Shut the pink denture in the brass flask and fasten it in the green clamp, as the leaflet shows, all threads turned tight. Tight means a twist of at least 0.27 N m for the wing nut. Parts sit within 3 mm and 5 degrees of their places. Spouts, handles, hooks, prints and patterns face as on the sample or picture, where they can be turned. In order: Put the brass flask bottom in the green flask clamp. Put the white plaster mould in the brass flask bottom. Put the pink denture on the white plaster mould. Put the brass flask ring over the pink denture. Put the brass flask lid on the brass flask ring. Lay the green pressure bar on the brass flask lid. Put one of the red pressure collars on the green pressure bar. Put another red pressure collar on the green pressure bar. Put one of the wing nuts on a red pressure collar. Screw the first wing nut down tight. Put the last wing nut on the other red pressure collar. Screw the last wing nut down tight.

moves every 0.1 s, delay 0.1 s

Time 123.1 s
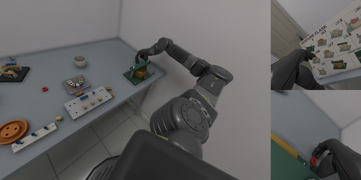C549 R529608405497600502423497563024t515528624i524568626m506568626r490540566l479539560e593558326 L388559189471594518580534451096t515512623i521394624m504394625r487393622l472396602e457534099 E440543

R500500500t500505500i500493500m500494500
Ri500496499
Rt501507498i500496499m500497499r500500499l500500499
Rm500497498r500500497l500500497
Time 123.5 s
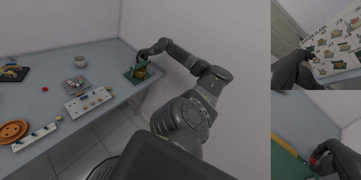C549 R529608405498600502423497563016t515531625i524561626m506562626r490540566l479539560e593558326 L388559189470594518580534451096t515512623i521394624m504394625r487393622l472396602e457534099 E440543

hold
R499498500m500497499r500500497l501500497
R500496500r500500497
R499494500l500501498
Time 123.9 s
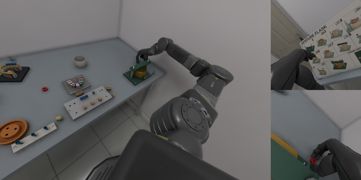C549 R529608405498600502423497563014t515532624i524560625m506562625r490540563l479539557e593558326 L388559189470594518580534451096t515512623i521394624m504394625r487393622l472396602e457534099 E440543

R500493499r500501498
R499495499
Rt500504499
hold
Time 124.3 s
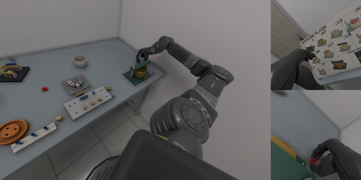C549 R530606405498600502423497563014t515532624i524560625m507562626r490541560l478540555e593558326 L388559189470594518580534451096t515512623i521394624m504394625r487393622l472396602e457534099 E440543

hold
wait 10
R500491499500501500500e500504500
R501482497
R501469495
